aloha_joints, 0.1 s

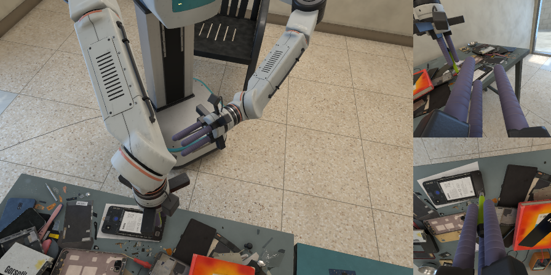R joints 121 27 9 54 -1 -80 17, 742 -481 873, 0 0 -100, 7 100 0, 13. L joints 86 3 67 74 70 -32 38, 614 -341 902, 9 -100 0, -100 -9 2, 38. Torso joints 637. Camera 988 -550 1513, -47 36 -80, 55 84 6
[1.509, 0.053, 1.164, 1.289, 1.218, -0.550, 0.658, 0.33, 2.115, 0.474, 0.165, 0.936, -0.014, -1.393, 0.302, 0.11, 0.637]

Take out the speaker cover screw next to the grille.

[1.508, 0.053, 1.164, 1.289, 1.218, -0.550, 0.657, 0.33, 2.102, 0.472, 0.167, 0.929, -0.014, -1.387, 0.297, 0.00, 0.637]
